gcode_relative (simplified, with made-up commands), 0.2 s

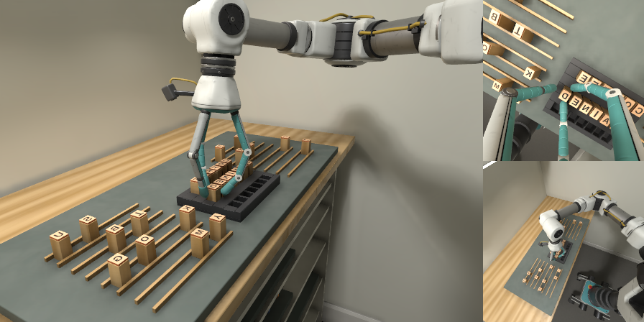R 477 -87 64, 1 14 -99, 0 -99 -14, 31, tips 0 -22 199, 19 11 200, -19 11 200. Base. Camera 154 386 339, 45 -82 -36, -88 -48 -1

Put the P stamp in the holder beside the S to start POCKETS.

G91 G1 X-0.2 Y-0.4 Z8.8 A0.0 B0.0 C0.0 S32.4
